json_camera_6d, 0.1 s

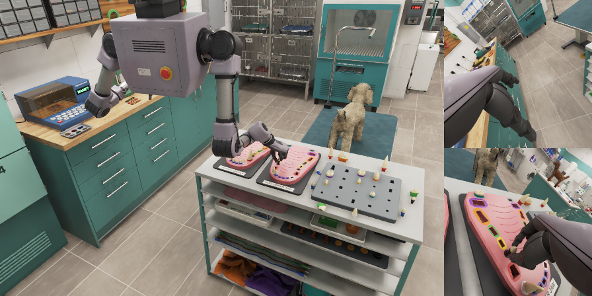R 288 60 1527, 9 84 54, 98 -16 8, 4, tips 16 32 124, 21 57 125, 5 45 63, -12 43 56, -28 40 51. L -384 -313 1758, 5 85 52, -36 50 -79, 96, tips 15 12 123, 26 -105 124, 5 -106 125, -16 -106 122, -40 -102 103. Base. Camera 922, -5 -85 -52
{"right": {"position": [0.288, 0.060, 1.527], "rotation": [-0.148, -0.527, 0.837, 0.985, -0.155, 0.077], "gripper": 0.004, "thumb": [0.016, 0.032, 0.124], "index": [0.021, 0.057, 0.125], "middle": [0.005, 0.045, 0.063], "ring": [-0.012, 0.043, 0.056], "little": [-0.028, 0.040, 0.051]}, "left": {"position": [-0.384, -0.313, 1.758], "rotation": [0.931, 0.145, -0.334, -0.360, 0.501, -0.787], "gripper": 0.096, "thumb": [0.015, 0.012, 0.123], "index": [0.026, -0.105, 0.124], "middle": [0.005, -0.106, 0.125], "ring": [-0.016, -0.106, 0.122], "little": [-0.040, -0.102, 0.103]}, "base": [0.000, 0.000, 0.000]}

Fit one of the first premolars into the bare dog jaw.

{"right": {"position": [0.289, 0.067, 1.531], "rotation": [-0.149, -0.528, 0.836, 0.985, -0.156, 0.077], "gripper": 0.000, "thumb": [0.018, 0.039, 0.123], "index": [0.021, 0.051, 0.123], "middle": [0.005, 0.045, 0.064], "ring": [-0.012, 0.043, 0.056], "little": [-0.027, 0.040, 0.051]}, "left": {"position": [-0.384, -0.313, 1.758], "rotation": [0.931, 0.145, -0.334, -0.360, 0.501, -0.787], "gripper": 0.096, "thumb": [0.015, 0.012, 0.123], "index": [0.026, -0.105, 0.124], "middle": [0.005, -0.106, 0.125], "ring": [-0.016, -0.106, 0.122], "little": [-0.040, -0.102, 0.103]}, "base": [0.000, 0.000, 0.000]}
